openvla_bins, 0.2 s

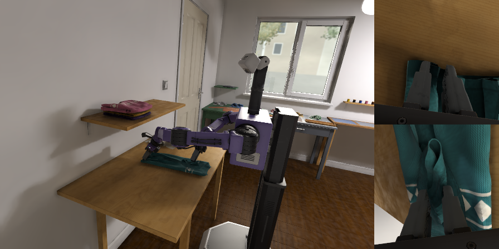R 40 228 1314, -46 80 -37, 17 49 86, 20. L -271 211 1322, -54 75 39, 31 -26 92, 20. Base. Camera 638, 7 -95 -29

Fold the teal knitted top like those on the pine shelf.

133 125 141 128 128 128 54 132 124 141 128 128 128 53 128 128 128
